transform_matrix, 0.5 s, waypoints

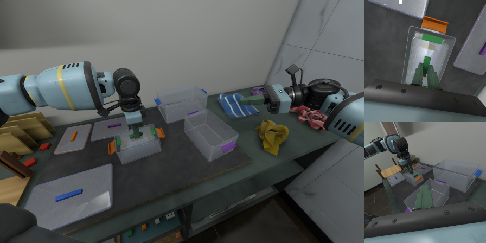R 651 -94 233, 0 97 -26, 100 -1 0, 0. L 523 285 107, -5 6 -100, 78 62 0, 12. Base. Camera 202 20 484, 74 18 -65, 24 -97 0
right matrix: 0.004 1.000 0.005 0.651 0.261 -0.006 0.965 -0.094 0.965 -0.003 -0.261 0.233; gripper: 0.000
left matrix: -0.622 0.782 -0.046 0.523 0.780 0.623 0.059 0.285 0.075 0.000 -0.997 0.107; gripper: 0.012
base: 0.000 0.000 0.000

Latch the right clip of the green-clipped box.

right matrix: 0.003 1.000 0.005 0.650 0.261 -0.005 0.965 -0.094 0.965 -0.002 -0.261 0.234
left matrix: -0.624 0.780 -0.041 0.523 0.778 0.625 0.055 0.285 0.069 0.003 -0.998 0.091; gripper: 0.000
base: -0.001 0.000 0.000
